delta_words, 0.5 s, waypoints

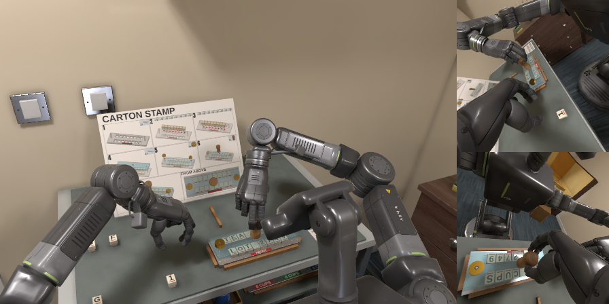R 95 621 695, 0 100 -2, -18 -2 -98, 28, tips 14 26 124, 24 69 125, 6 69 125, -10 40 64, -21 39 58. L -107 613 599, 0 100 0, -89 0 -45, 33, tips 15 -23 124, 24 -71 126, 7 -71 126, -10 -41 65, -21 -39 59. Base. Camera 723, 2 52 85, 100 -4 0

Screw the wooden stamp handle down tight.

R right 1 up 1 cw 64 close 15t503523493i498487497m499489496r500501495l500501496 L near 1 tipaway 0 close 1t500500500i500500500m500500500r500500500l500500500 B500500500
